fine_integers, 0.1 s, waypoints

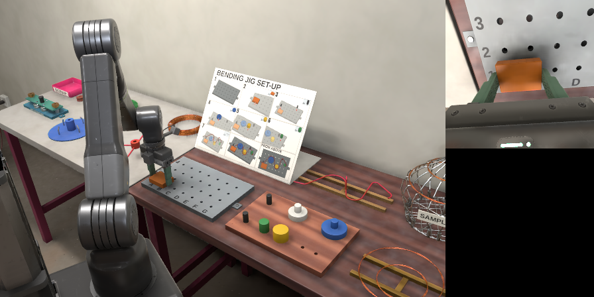R 307 391 37, 0 0 -100, 36 -93 0, 69. Base. Camera -47 -874 881, 37 78 -50, 88 -46 -8
30670,39060,3716,30879,5770,8,6915,0,0,0

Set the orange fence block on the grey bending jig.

30669,38993,3444,30881,5627,-20,8015,-17,23,0
